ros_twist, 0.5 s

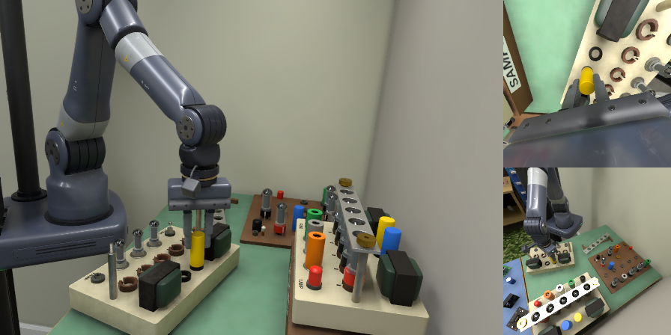R 250 -377 907, 0 -1 -100, -98 20 0, 25. Base. Camera 33 -991 1255, 44 85 -29, 89 -44 7

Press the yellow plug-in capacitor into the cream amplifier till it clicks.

twist: {linear: {x: 0.000, y: 0.000, z: 0.000}, angular: {x: 0.00, y: -0.01, z: 0.00}}
gripper: {position: 0.039}
cmd_vel: {linear: {x: 0.000, y: 0.000}, angular: {z: 0.000}}
